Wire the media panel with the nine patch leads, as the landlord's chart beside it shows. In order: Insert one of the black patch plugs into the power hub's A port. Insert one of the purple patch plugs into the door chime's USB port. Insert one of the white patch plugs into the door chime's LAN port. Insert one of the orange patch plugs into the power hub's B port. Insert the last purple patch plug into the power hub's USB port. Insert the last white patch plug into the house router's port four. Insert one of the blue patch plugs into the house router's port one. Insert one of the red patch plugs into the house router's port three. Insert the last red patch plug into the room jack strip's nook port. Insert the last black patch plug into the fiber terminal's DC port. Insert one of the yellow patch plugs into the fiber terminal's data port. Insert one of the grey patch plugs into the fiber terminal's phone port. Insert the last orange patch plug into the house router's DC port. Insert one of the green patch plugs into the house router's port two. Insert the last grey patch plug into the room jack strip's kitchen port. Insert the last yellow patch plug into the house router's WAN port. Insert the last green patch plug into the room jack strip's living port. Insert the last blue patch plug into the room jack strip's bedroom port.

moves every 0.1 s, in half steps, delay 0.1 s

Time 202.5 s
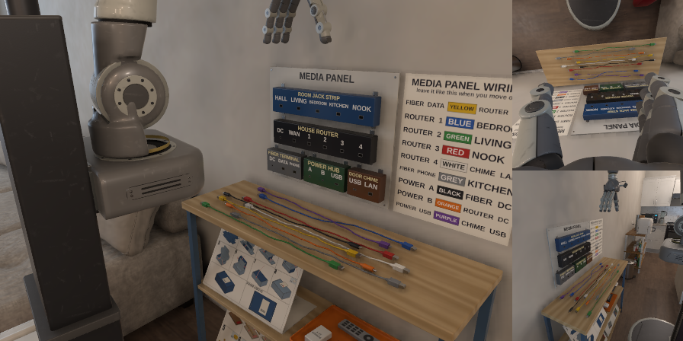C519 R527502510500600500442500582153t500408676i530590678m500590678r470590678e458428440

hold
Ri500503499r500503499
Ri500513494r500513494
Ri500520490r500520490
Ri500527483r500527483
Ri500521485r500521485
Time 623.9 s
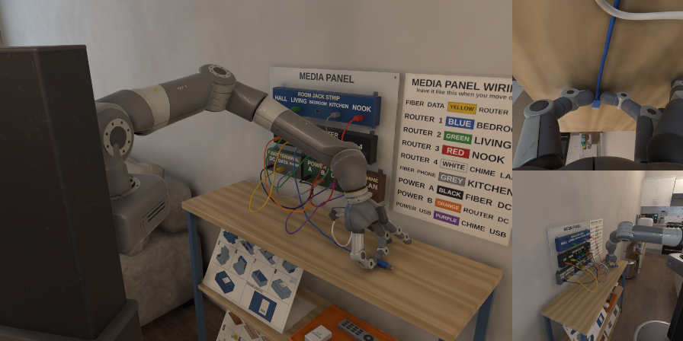C519 R576645479528594480571494571009t500482658i530622659m500514659r470620661e472533514

R499482498i500492506r500492506
R499476498t500516491i500492506m500476485r500492505
R501474502t500515492i500492505m500478487r500494504
R501474502t500512494i500492505m500483491r500494504
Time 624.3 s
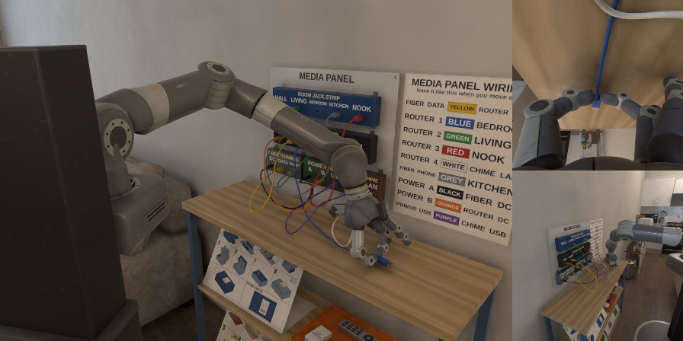C519 R576642478528594480571494571009t500482658i530613666m500514659r470609669e471531514

R500476500t500508495i500492505m500488494r500492504
R499486498i500492505r500496502
Ri500492504
Ri500491504r500497501
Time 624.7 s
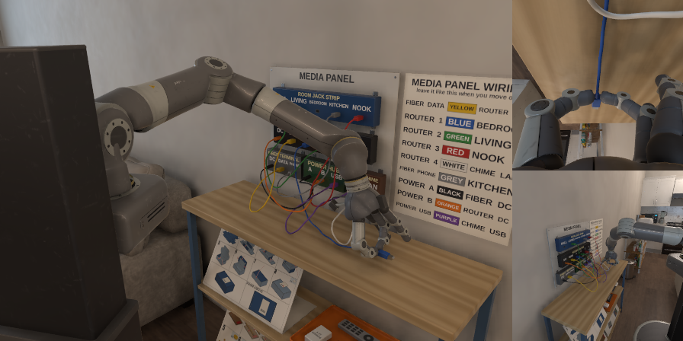C519 R576637479528594480571494571008t500483658i530603672m500514660r470601674e470528514

hold
Ri500508496r500509494
Ri500515492r500515491
Ri500515492r500514491
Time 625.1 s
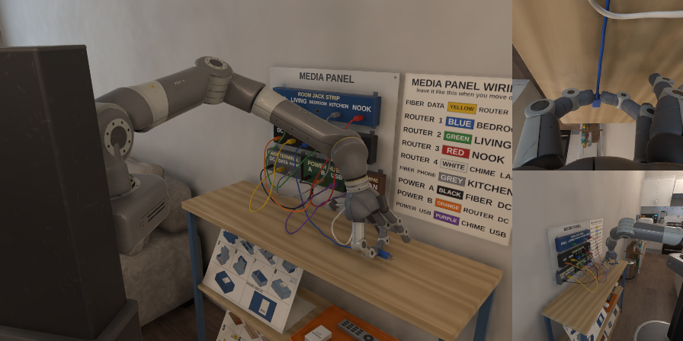C519 R576637478528594479571495571008t500483658i530598675m500514660r470600674e470529514

Ri500514491r500514490
Ri500514490r500513490
Ri500513489r500510492
Rr500506495
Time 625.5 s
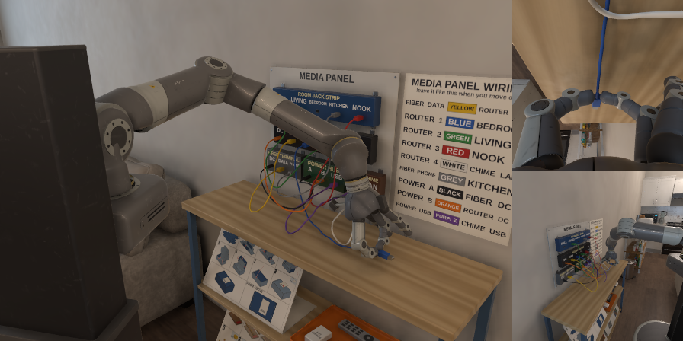C519 R576637478528594479571495571008t500483658i530618663m500514660r470620661e470529514

Ri500504496r500503497
hold
hold
R468482484501496502500
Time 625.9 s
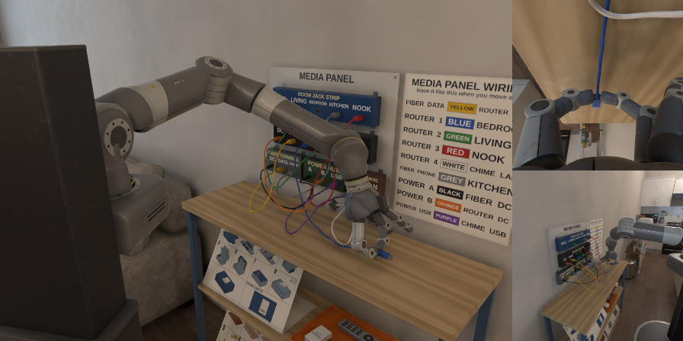C519 R576637478528594479571495571008t500483658i530623659m500514660r470625656e470529514

R436468467503492503500
R418468465503488503500
R415476469501484504500e456442504
R415480473502480506500e458444501
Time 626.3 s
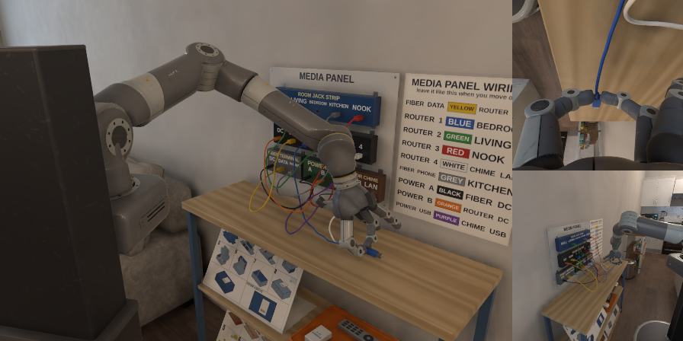C519 R564632473528595483566494574008t500483658i530624658m500514660r470626655e464518515

R414480477502478506500
R417472489502476506500
R419464506502470506500
R427456522500466506500
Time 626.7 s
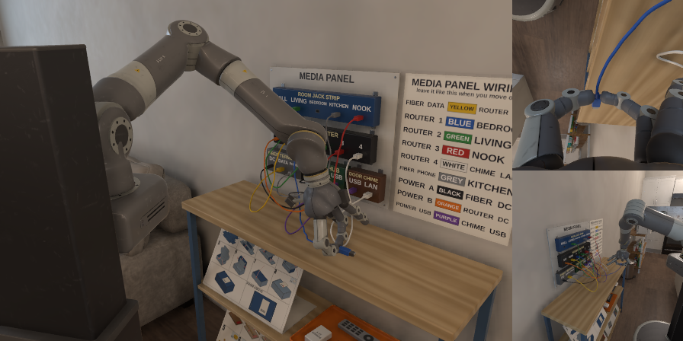C519 R545627469527596489553494585008t500483658i530624658m500514660r470626655e454505514

R436452533500466504500e432448490
R446446542500466504500e428452487
R450444549500466504500e429452482
R458442553499466503500e430456480
